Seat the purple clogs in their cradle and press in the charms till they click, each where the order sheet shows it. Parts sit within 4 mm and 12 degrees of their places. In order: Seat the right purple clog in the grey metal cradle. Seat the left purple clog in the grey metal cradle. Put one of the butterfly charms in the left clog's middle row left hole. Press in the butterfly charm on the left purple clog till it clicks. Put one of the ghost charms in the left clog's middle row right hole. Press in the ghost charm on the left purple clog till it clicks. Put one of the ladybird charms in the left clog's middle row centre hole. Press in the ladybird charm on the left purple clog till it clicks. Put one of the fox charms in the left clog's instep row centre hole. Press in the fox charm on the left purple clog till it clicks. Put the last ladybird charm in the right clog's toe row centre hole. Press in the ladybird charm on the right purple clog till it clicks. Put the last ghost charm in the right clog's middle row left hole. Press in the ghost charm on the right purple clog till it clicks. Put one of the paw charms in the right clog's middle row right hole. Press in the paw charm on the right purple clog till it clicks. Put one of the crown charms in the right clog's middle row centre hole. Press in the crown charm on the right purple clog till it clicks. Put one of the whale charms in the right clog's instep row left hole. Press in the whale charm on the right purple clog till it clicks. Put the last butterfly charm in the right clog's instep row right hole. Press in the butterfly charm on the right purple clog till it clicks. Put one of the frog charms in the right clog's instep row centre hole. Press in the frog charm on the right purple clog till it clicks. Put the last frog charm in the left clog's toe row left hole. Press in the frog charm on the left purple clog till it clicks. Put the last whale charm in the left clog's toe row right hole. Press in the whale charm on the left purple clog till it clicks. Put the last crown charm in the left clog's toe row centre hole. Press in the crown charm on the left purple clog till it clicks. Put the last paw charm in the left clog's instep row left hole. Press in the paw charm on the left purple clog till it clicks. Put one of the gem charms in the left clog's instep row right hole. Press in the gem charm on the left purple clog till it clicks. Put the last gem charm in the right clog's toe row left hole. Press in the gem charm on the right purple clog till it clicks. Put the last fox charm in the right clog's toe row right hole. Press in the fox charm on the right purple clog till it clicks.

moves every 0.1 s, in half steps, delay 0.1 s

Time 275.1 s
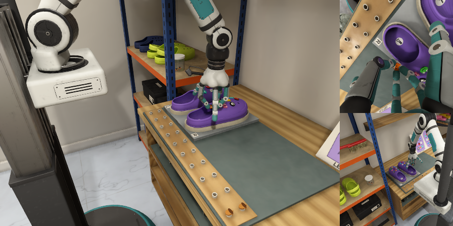C529 R541600448491600504599508514015t500485646i601467638m509513646r491513646l400467640e482464434

R585484533511544531500
R581486532505538527500
R579490534502534522500
R575498536498528516500
R567506535497522510500
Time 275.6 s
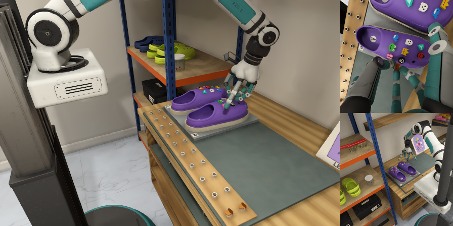C529 R561597457471594516593532481015t500485646i600468639m509513646r491513647l400467639e495483435

R538518526500514504500
R509524513
R498514502
R498502500
R498498500500500498500
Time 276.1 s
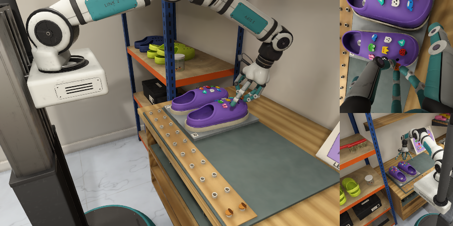C529 R570602463468593518588537470015t500485646i600468639m509513646r491513647l400467639e500497437

hold
R498498498
R498500498
R496504500502498500500
R496510504504496498500
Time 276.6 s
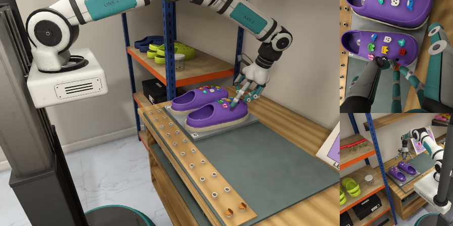C529 R570602463468593518588536471015t500485646i600468639m509513646r491513647l400467639e500497437

R493518505508494499500
R491524507508494499500
R492520503504496498500
R492512501
hold
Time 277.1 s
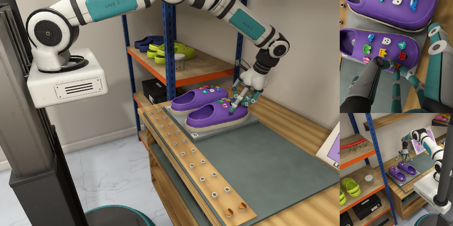C529 R569607464468592522590537476015t500485646i600468639m509513646r491513647l400467639e501499437

Rt500503499m498497498r501497499
hold
R498498500
hold
hold
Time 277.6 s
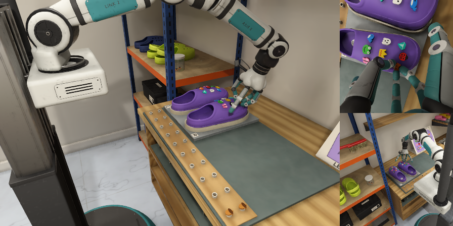C529 R569608465468592522590537476015t500485646i600468639m509513646r490513647l400467639e501499437

hold
R498498502
hold
hold
Rm499498499
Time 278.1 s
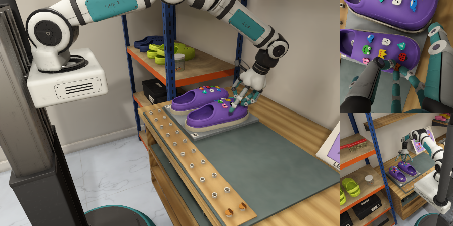C529 R569607465468592522590537476015t500485646i600468639m509513646r490513647l400467639e501499437

Rt500501499m500499499r501499499
Rt500499500m501500500r500501500
hold
Rt500499500m500501500r499501500
Rt500499500m500501500
Rt500498500m501502500r499501500
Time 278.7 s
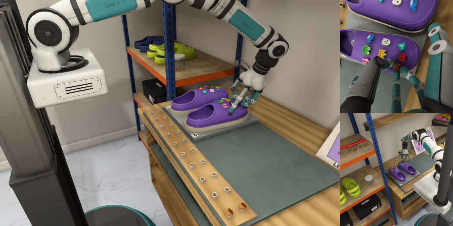C529 R569608465468592522590537476017t500484646i600468639m510513646r490514647l400467639e501499437

Rt500496500m502502500r498502500
Rr498502500
Ri503499498l497499498
Ri508497495r500501500l492498494
Ri509497493m501501500l491497493
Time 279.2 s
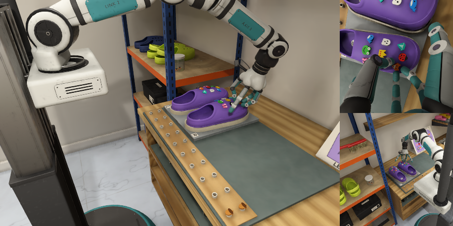C529 R569608465468592522590537476024t500480646i601468638m511516646r487516647l399467638e501499437

Ri508497493l492497494
Ri504498496l495498496
Ri502499498l496499497
hold
Ri503499498l498500498
R498496498
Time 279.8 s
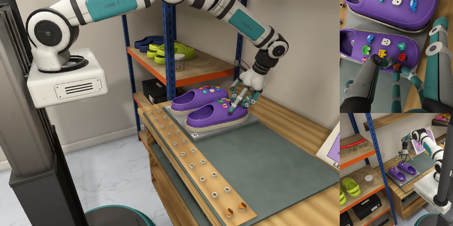C529 R569608465468592522590537476025t500479646i607465635m512517646r488517647l388464630e501499437

R502490496i504499497
R509482495i504499496
R517488494496498500500
R521502494494498499500i503499497
R517510496496498500500i502499498
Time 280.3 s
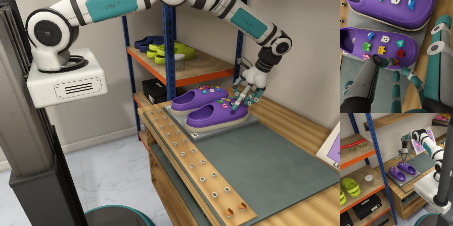C529 R572606464468593520590536476025t500479646i609464632m512517646r488517647l387464629e501500437

R504510498
R494512501i503499497
R490514503
R490518501
R490524501t500498502i503499497
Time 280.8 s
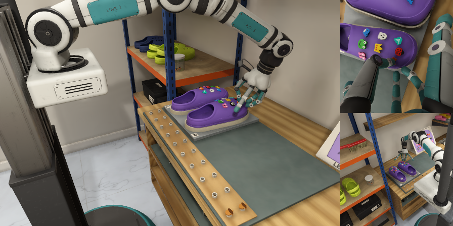C529 R573608464468593519590536477023t500482645i611464631m512517646r488517647l387464629e502505437

R490522501498500500500t500497503
R490522501t500495504
Rt500494504
Rt500493505
Rt500491505
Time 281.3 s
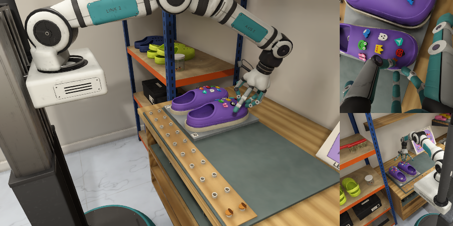C529 R572608464468593518590536476022t500483644i611464631m512517646r488517647l387464629e502506438

R494514497t500487505m503503501r498503500
R498502496t500481504m505506500r495506500
R501476488498500496500t500477503m506509500r494509500
R502438478497500494500t500474502m507510500r493510500
R494414461495500489500t500488499m506509500r493509500
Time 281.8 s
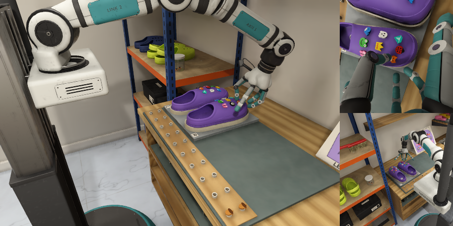C529 R573605463468593518591535476046t500463648i611464631m517523646r483523647l387464629e502504437

R473420445493500487500t500501498
R454432435491500485500t500506499
R443444432490500481500t500505499
R433452429488500481500
R425454424488500481500t500501500
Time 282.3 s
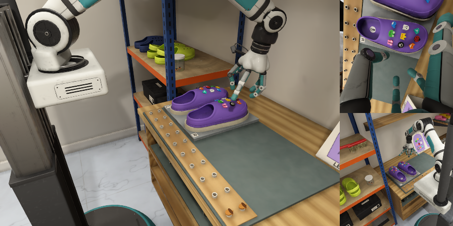C529 R564587447483598511595519474060t500461647i611464630m522530646r478530647l387464629e490474431

R422452420488500481500
R425456424488500483500
R434462433489500487500
R455472451493500493500
R473482469496500498500
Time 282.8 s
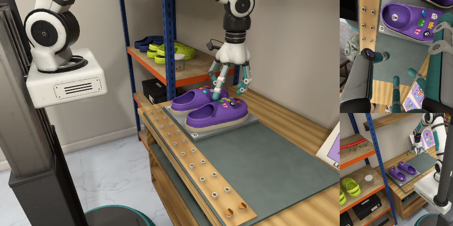C529 R545575426500600501596500473060t500462647i611464630m522530646r477530647l387464629e465449424

R485492484
hold
hold
hold
hold
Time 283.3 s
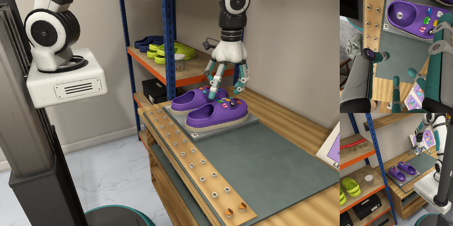C529 R544574424500600500596500473060t500462647i611464630m522530646r477530647l387464629e464448424

hold
hold
hold
hold
hold
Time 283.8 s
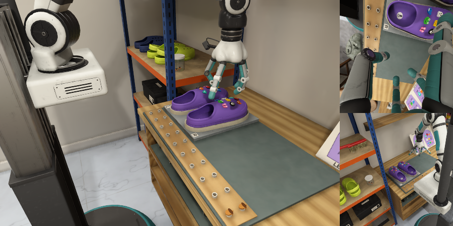C529 R544574424500600500596500473060t500462647i611464630m522530646r477530647l387464629e464448424

hold
hold
hold
hold
hold
